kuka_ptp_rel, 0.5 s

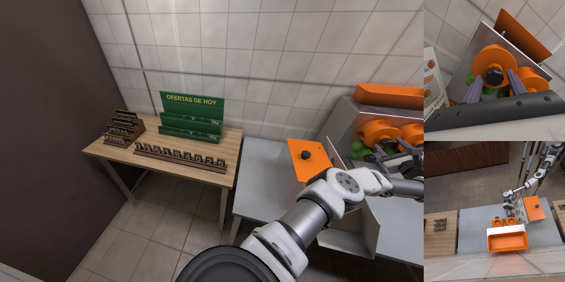R joints 35 89 103 44 -8 -77 32, 849 -578 324, 100 -2 -2, 0 -67 75, 53. Torso joints 673. Base. Camera 252 21 713, 74 19 -65, 24 -97 0

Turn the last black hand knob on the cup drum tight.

PTP_REL {A1 -0.54, A2 -4.10, A3 -10.10, A4 0.00, A5 9.41, A6 -0.15, A7 -51.33}
SET_torso({t1 1.0})
